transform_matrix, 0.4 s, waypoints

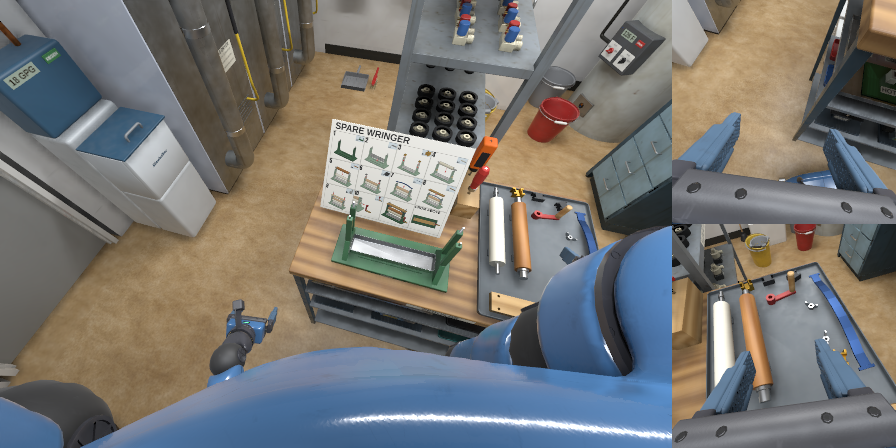R 275 -670 1037, 64 -43 -64, -54 -84 2, 68. L 334 193 823, 66 -13 -74, -27 -96 -7, 94. Base. Camera 97 -11 1682, 50 -8 -86, -16 -99 0
right matrix: 0.547 -0.542 0.638 0.275 -0.336 -0.840 -0.426 -0.670 0.767 0.019 -0.642 1.037; gripper: 0.068
left matrix: 0.702 -0.270 0.659 0.334 -0.249 -0.960 -0.127 0.193 0.667 -0.075 -0.741 0.823; gripper: 0.094
base: 0.000 0.000 0.000

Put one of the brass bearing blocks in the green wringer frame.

right matrix: 0.495 -0.659 0.566 0.240 -0.432 -0.752 -0.498 -0.771 0.754 0.002 -0.657 0.928
